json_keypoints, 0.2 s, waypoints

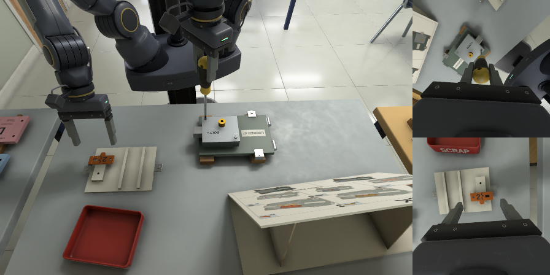R 449 -323 82, 40 -10 -91, -26 -97 0, 88. L 447 -11 233, 1 -3 -100, -92 -40 0, 33. Base. Camera 870 -126 582, -56 15 -82, 28 96 -2
{"right": {"points": [401.0, -310.3, 191.5, 462.5, -270.6, 82.2, 434.8, -374.9, 82.0]}, "left": {"points": [445.2, -7.8, 352.5, 422.5, -21.8, 232.5, 471.3, -0.8, 232.6]}, "base": [0.0, 0.0, 0.000]}

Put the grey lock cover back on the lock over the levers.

{"right": {"points": [401.6, -310.1, 191.2, 463.3, -270.6, 81.9, 435.1, -374.7, 81.6]}, "left": {"points": [449.1, -7.3, 349.8, 427.0, -8.6, 229.9, 470.3, -13.4, 229.9]}, "base": [0.1, -0.2, 0.000]}
